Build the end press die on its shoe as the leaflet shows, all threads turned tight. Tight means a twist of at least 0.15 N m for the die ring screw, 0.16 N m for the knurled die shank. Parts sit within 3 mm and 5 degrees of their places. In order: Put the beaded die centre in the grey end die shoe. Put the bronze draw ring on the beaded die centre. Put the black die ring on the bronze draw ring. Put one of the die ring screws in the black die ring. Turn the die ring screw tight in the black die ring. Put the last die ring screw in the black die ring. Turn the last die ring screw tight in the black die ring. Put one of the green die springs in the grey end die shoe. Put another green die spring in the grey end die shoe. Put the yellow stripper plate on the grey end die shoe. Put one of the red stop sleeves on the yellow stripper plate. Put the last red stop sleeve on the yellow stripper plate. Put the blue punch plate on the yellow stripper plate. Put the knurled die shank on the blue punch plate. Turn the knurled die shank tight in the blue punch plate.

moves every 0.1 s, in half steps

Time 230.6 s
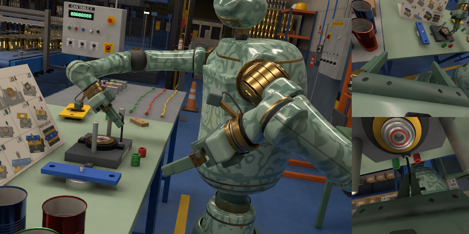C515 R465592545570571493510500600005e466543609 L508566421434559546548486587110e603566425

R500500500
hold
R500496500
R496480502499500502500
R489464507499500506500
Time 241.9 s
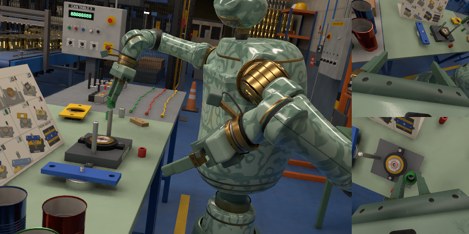C515 R451576567473595485452500588028e480523647 L508566421434559546548486587110e603566425

R501508498501500498500
R499516497502500497500
R499524497
R501528498
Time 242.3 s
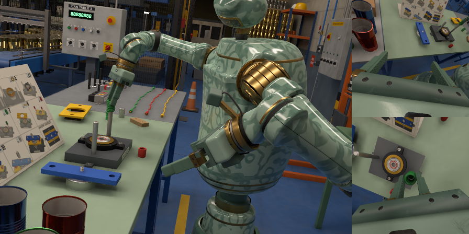C515 R451581567474596486452500588028e479524646 L508566421434559546548486587110e603566425

R503540499
R502552501
R502562501
R502564501
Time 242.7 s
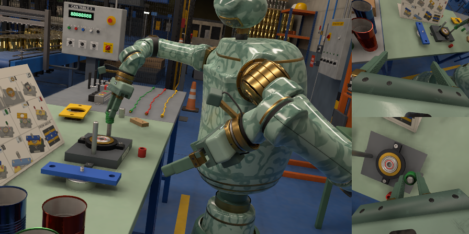C515 R451592567474596485452500588028e478530646 L508566421434559546548486587110e603566425

R502562501
R502560501
R500550500
R500536500
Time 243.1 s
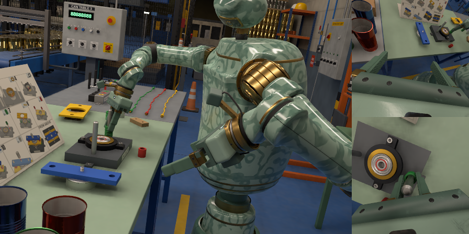C515 R451605567474595485452500588028e478537645 L508566421434559546548486587110e603566425

R502516501
R502504501
hold
hold
R502504501501500498515
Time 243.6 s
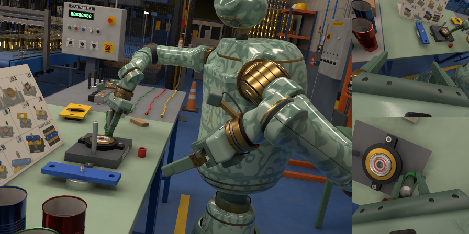C515 R451605567473595485452500588028e478538645 L508566421434559546548486587110e603566425

hold
R500502500
hold
hold
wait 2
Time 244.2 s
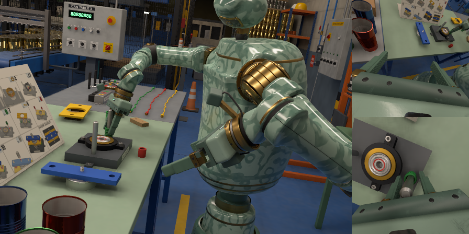C515 R451606567474595485452500588043e478538645 L508566421434559546548486587110e603566425

R507478504500500500506
R514458508e506472513
R525458517e513470522
R534470532
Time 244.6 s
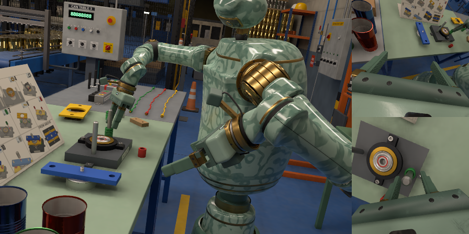C515 R454599569474595485452500588049e479534647 L508566421434559546548486587110e603566425

R531484561
R522496588500502500500
R507500606499510502500
R492498612498520503500
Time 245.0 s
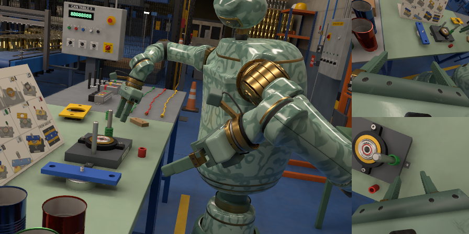C515 R458597583473595485453500588049e493533662 L508566421434559546548486587110e603566425

R482494613500528504500
R476492611499532506500
R471490611499534506500
R470490613500534507500
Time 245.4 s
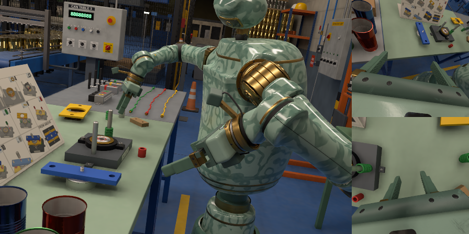C515 R453596610466594491476501597049e513534674 L508566421434559546548486587110e603566425

R468490612500534507500
R467492611500534507500
R465496610500534507500
R466502608502532508500
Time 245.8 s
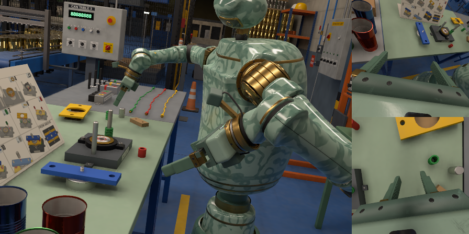C515 R446594634460592500500501600049e525534678 L508566421434559546548486587110e603566425

R469514598502530508500
R474526580501526505500
R480530549501514503500
R489528522
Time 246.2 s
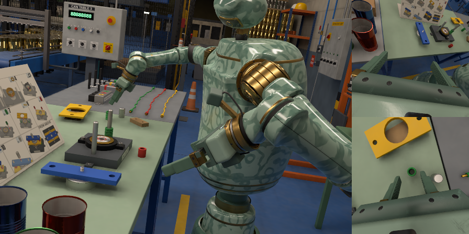C515 R441598650458590507518500598049e527535679 L508566421434559546548486587110e603566425

R497518505
hold
hold
hold
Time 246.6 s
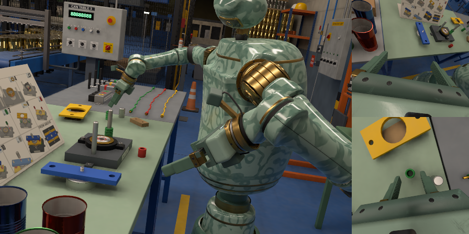C515 R440602652457590508518500598049e527535679 L508566421434559546548486587110e603566425

R495516497
R489532496501502503500
R488538497
R491536499
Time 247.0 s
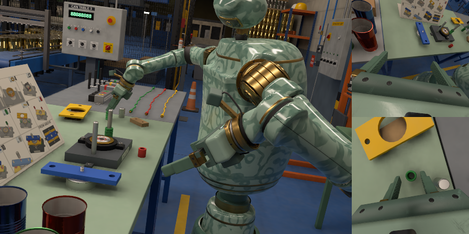C515 R438608651457590508519500598049e524536678 L508566421434559546548486587110e603566425

R493530500
R495524501
R497514501
R500504500
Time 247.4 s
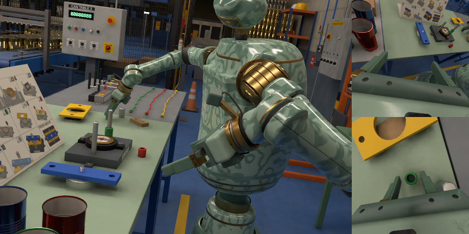C515 R437613651456590508519500598049e521537677 L508566421434559546548486587110e603566425

hold
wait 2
R500500500500500500460
R502500501500500500460
R502498501500500500460
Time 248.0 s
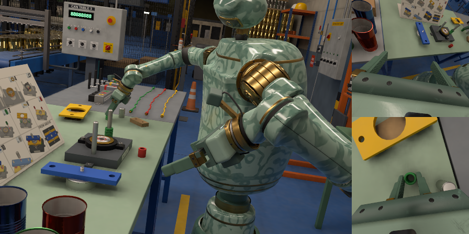C515 R437613651456590508519500598031e521537677 L508566421434559546548486587110e603566425

R500498500500500500490
R500498500500500500490
R500500500500500500490
R500496500
R501480498
R501462494500498500500
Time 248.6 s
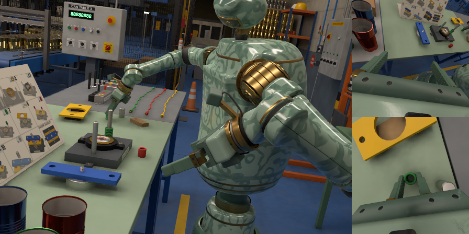C515 R437611651457590508519500598030e522536677 L508566421434559546548486587110e603566425

R506458474500494500500
R512464449500490500500
R511472423500486500500
R511476404500482500500
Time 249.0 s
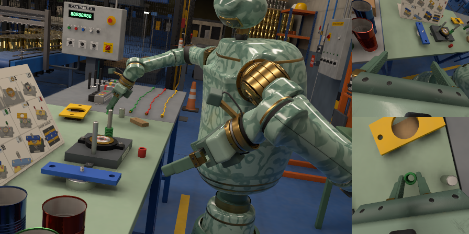C515 R439604644456590506514500599030e521536677 L508566421434559546548486587110e603566425

R509478396500478500500
R505478394498478499500
R502478394498480499500
R500476395500480500500e433496467
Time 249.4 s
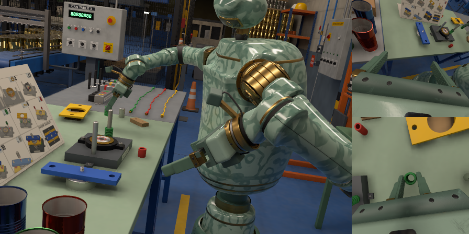C515 R440599618456590498497500600030e511537673 L508566421434559546548486587110e603566425

R497472396500478500500e433490465
R496470397500478500500
R496470397500478500500
R496468397500478500500
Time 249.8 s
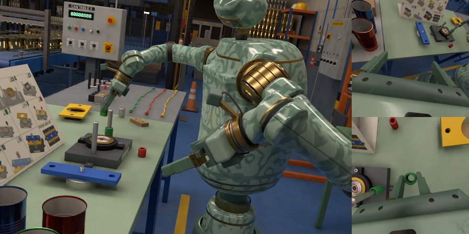C515 R439594599457590493483499598030e496535665 L508566421434559546548486587110e603566425

R498464398498480499500
R499462400498480499500
R499462400499478502500e443478436
R502464399499478502500
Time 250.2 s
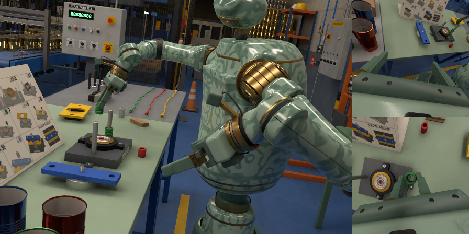C515 R439586577459590486468500595030e483532652 L508566421434559546548486587110e603566425

R504464400500480500500
R507464399498480499500
R511464399498478499500
R514466399500478500500
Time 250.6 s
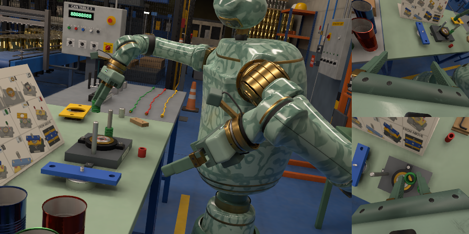C515 R440578552462590479451500587030e473528636 L508566421434559546548486587110e603566425

R518472399499480502500
R520476400499480502500
R521488410498484499500
R520500423498488499500
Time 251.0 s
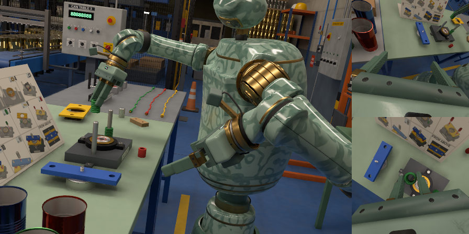C515 R444573531466590474440500580030e467525618 L508566421434559546548486587110e603566425

R515512451
R510516476499498502500
R504512493
hold
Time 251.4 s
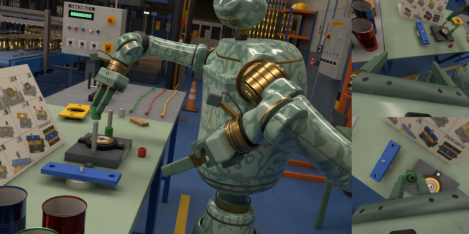C515 R446576524466590473437500578030e466526612 L508566421434559546548486587110e603567425

hold
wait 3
R499498502
hold
hold
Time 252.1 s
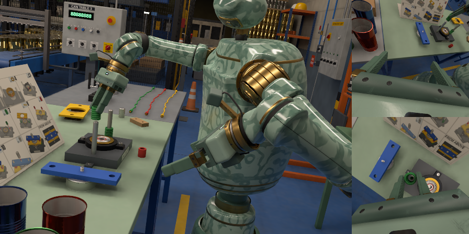C515 R446576524466590473437500578030e466526612 L508566421434559546548486587110e603567425

hold
R503506502
R504516505
R502524504
R502528501
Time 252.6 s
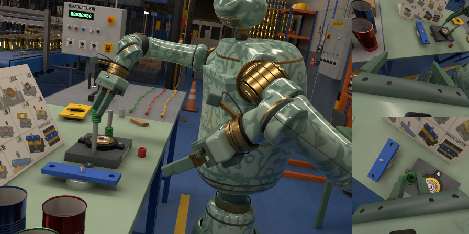C515 R446579524466590473437500578031e466528612 L508566421434559546548486587110e603567425

R500540500
R500554500
R502560501
R502562501
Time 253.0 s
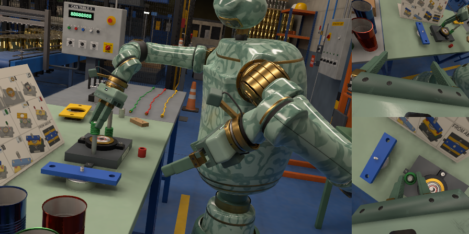C515 R446589524466590473437500578030e466535612 L508566421434559546548486587110e603567425

R502564501
R500562500
R500550500
R502534501
